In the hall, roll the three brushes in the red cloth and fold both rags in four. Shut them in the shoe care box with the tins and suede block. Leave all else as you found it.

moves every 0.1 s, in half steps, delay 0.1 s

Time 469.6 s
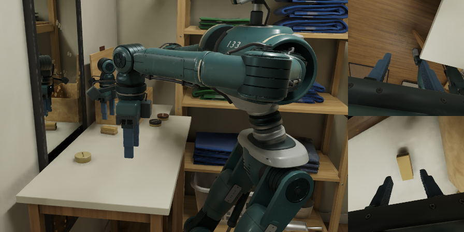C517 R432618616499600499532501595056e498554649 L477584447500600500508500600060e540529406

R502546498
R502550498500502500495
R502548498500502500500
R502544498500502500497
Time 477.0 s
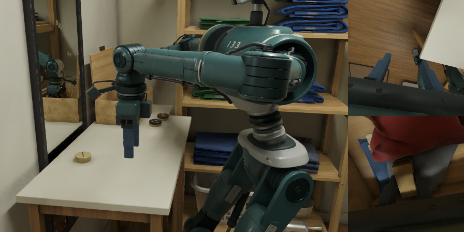C517 R450628667500600500515500599034e518544661 L477584447500600500508500600060e540529406

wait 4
R500500500500500500506
hold
R500494500500500500513
R500482500
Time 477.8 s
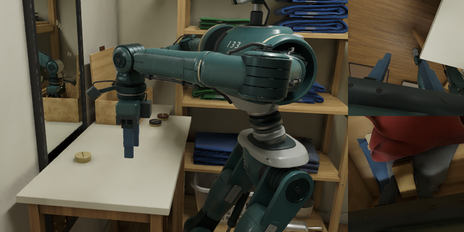C517 R450628667500600500515500599043e518544661 L477584447500600500508500600060e540529406

R498466500500500500507
R498450498
R495440495500500500506
R492436491
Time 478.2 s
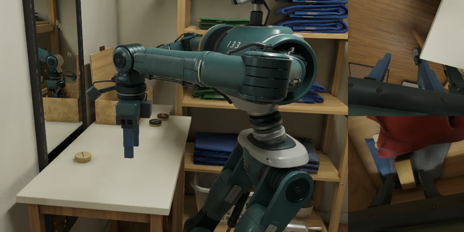C517 R450619666500600500515500599056e520542662 L477584447500600500508500600060e540529406

R487438486500500500508
R485438485
R481442479500502498507
R478450474
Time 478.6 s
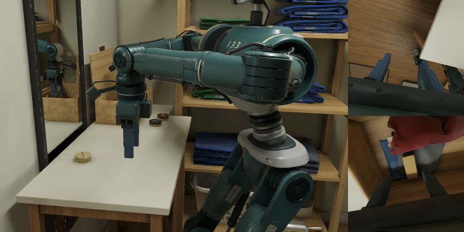C517 R447606663500600500515500599071e520541662 L477584447500600500508500600060e540529406

R475460467502502500506
R470472457
R467482450500504500505
R464488446500504500500e464508485
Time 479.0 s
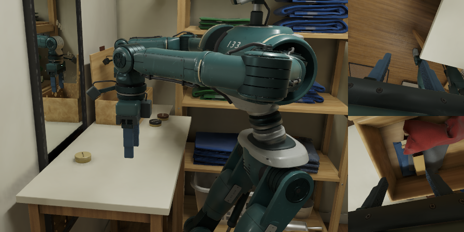C517 R440599655500600500517500599082e514543660 L477584447500600500508500600060e540529406

R470490453500504500500
R476490466
R488496480
R494498493
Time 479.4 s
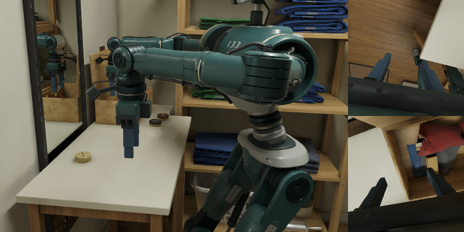C517 R435598647501600500519500598082e509544657 L477584447500600500508500600060e540529406

R500500498500500500503
R500500500
hold
hold
hold
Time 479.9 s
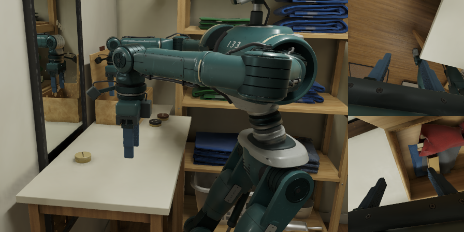C517 R435598647501600500519500598085e509544657 L477584447500600500508500600060e540529406

R500500500500504502500
R498500502500510502492
R497500503498518502500
R497500503499524504491
R495500503499528506500
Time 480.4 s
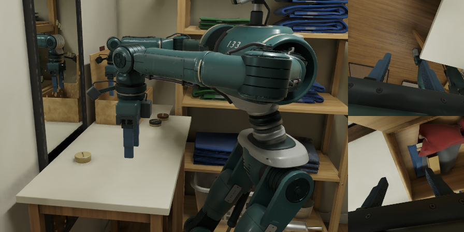C517 R435598647499600499528501596073e509544657 L477584447500600500508500600060e540529406

R495500505499530506494
R495500505499532506500
R495500505499532506494
R495500505499532506500
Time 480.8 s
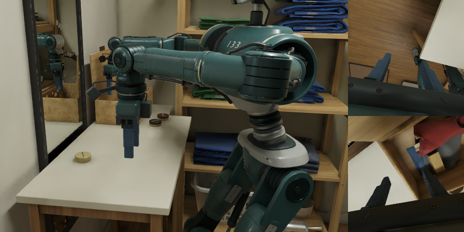C517 R434598648495600500549503587061e511544658 L477584447500600500508500600060e540529406

R495498505499532506494
R495498503499532506500
R495500503499532506495
R495502503499532506500
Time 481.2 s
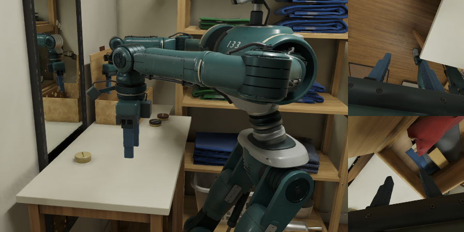C517 R433597649490599501568506573049e512544659 L477584447500600500508500600060e540529406

R497502505499532506494
R495502505497530507500
R495504507497530505494
R495508505495532505500
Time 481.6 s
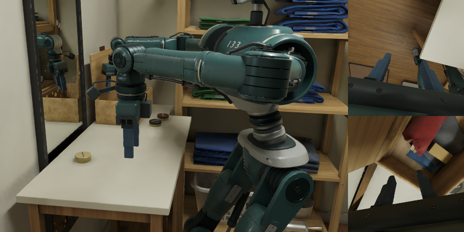C517 R432598650486599502582510556038e513543659 L477584447500600500508500600060e540529406

R495512505495532505494
R497512507495532505500
R497512507495532505494
R497512507495532505500
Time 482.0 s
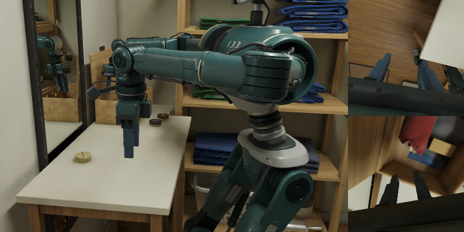C517 R431600651483599502593515535026e514543660 L477584447500600500508500600060e540529406

R495514507495530505494
R495514507495530505500
R495512507495532505494
R495512507495532505500
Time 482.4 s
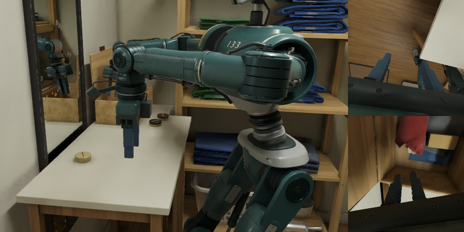C517 R430603653480598502597520512014e515544660 L477584447500600500508500600060e540529406

R497512507495530505496
R497512505495530505500
R497510505497526505500
R497508503497520505500
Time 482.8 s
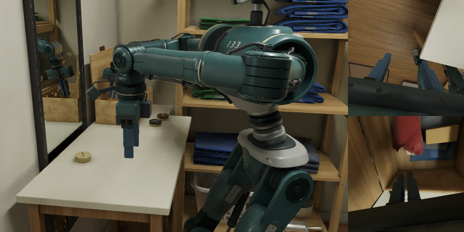C517 R429605654477597503597523489007e515544660 L477584447500600500508500600060e540529406

R498504502498512502500
R498502500498506500500
R500500500500502500500
R500500500
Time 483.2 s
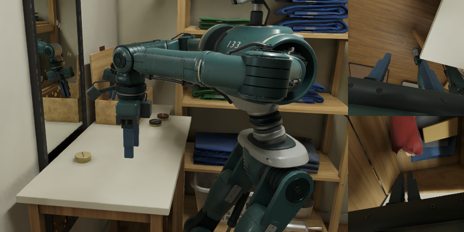C517 R429606654476597504595524481007e515544660 L477584447500600500508500600060e540529406

hold
hold
R498506498
R498514498
R498526500
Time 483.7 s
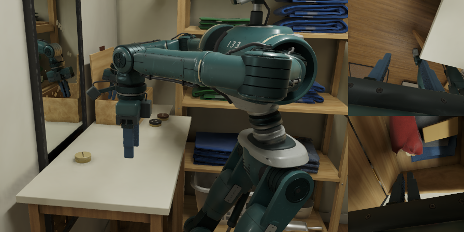C517 R429607654476597504595525481007e515544660 L477584447500600500508500600060e540529406

R496536501
R494546499
R496550499
R496550499
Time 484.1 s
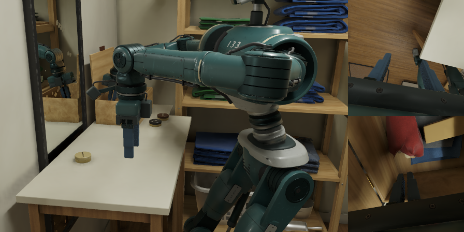C517 R428615654476597504595524481007e513547659 L477584447500600500508500600060e540529406

R496550499
R496548499
R498542500e491508494
R498530500e489506494
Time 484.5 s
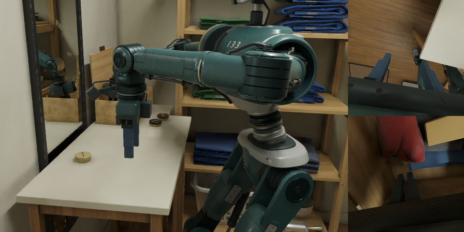C517 R427625654476597504595524481007e510550657 L477584447500600500508500600060e540529406

R498518500e495500497
Re498502498
hold
hold
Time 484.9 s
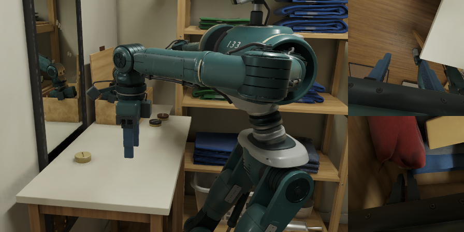C517 R427629654476597504595525481007e510550657 L477584447500600500508500600060e540529406

hold
hold
R500500502
R501500504502500500500
R500502508504500499500
